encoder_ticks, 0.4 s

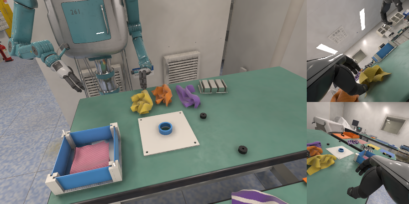R joints 8 32 -38 120 25 -54 40, 368 -64 144, -5 43 -90, 96 28 8, 52, tips 15 13 124, 21 80 125, 4 80 125. L joints -32 0 6 91 -24 33 23, 315 227 50, 76 -10 -64, -64 8 -77, 44, tips 15 -17 124, 21 -76 125, 4 -76 125. Torso joints 436. Base. Camera 1102 175 503, -81 10 -57, 18 98 -8
2138,2411,1611,3414,2331,1435,2500,52,15,13,124,21,80,125,4,80,125,1682,2045,2114,3088,1780,2427,2307,44,15,-17,124,21,-76,125,4,-76,125,436,0,0,2048

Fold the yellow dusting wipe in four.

2138,2411,1611,3414,2331,1435,2500,52,15,13,124,21,81,125,4,80,125,1719,2050,2106,3075,1778,2400,2311,44,15,-17,124,21,-77,124,4,-76,125,436,0,0,2048
